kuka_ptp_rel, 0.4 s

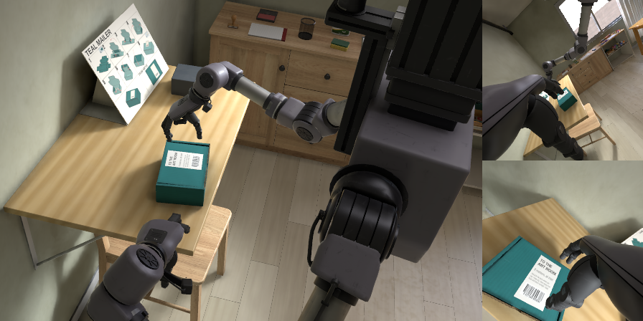R joints 31 24 69 -146 77 152, 598 -324 1144, -15 -5 -99, 93 32 -16, 77, tips 15 1 125, 25 93 126, 5 93 126, -11 40 66, -27 38 60. L joints 2 48 113 -80 77 120, 360 211 1303, 6 -33 -94, -17 93 -34, 96, tips 15 13 123, 26 -105 124, 5 -107 125, -11 -40 66, -27 -38 59. Torso joints 739. Base. Camera 66 792 2133, 22 -72 -66, -92 -37 10

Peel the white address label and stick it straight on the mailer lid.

R: PTP_REL {A1 -2.55, A2 5.32, A3 7.15, A4 4.89, A5 3.92, A6 2.75}
R: GRIP(95.8)
R: SET_thumb({thumb_x -0.1, thumb_y -8.9, thumb_z -0.9})
R: SET_index({index_x 0.9, index_y 8.9, index_z -0.3})
R: SET_middle({middle_x 0.0, middle_y 9.3, middle_z 0.1})
